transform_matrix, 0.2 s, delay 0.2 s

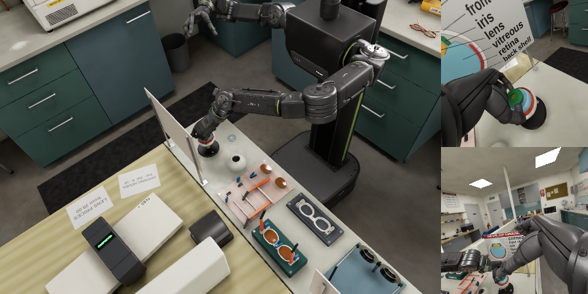R 439 -225 358, 34 84 -42, 90 -17 39, 81, tips 13 -10 103, 18 89 104, 3 90 105, -11 90 102, -24 88 86. L 606 -54 90, -4 -20 -98, -98 18 0, 19, tips 14 -18 91, 14 -61 92, 5 -37 57, -8 -35 50, -18 -34 45. Base. Camera 924 672 1021, -28 -54 -79, -79 59 -13
right matrix: -0.260 0.903 0.343 0.439 0.516 -0.170 0.840 -0.225 0.816 0.395 -0.421 0.358; gripper: 0.081; thumb: 0.013 -0.010 0.103; index: 0.018 0.089 0.104; middle: 0.003 0.090 0.105; ring: -0.011 0.090 0.102; little: -0.024 0.088 0.086
left matrix: -0.173 -0.984 -0.035 0.606 -0.963 0.177 -0.205 -0.054 0.208 -0.001 -0.978 0.090; gripper: 0.019; thumb: 0.014 -0.018 0.091; index: 0.014 -0.061 0.092; middle: 0.005 -0.037 0.057; ring: -0.008 -0.035 0.050; little: -0.018 -0.034 0.045
base: 0.000 0.000 0.000

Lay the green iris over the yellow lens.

left matrix: -0.172 -0.984 -0.035 0.605 -0.963 0.176 -0.204 -0.053 0.207 -0.001 -0.978 0.090; gripper: 0.024; thumb: 0.014 -0.013 0.091; index: 0.014 -0.065 0.092; ring: -0.009 -0.035 0.050
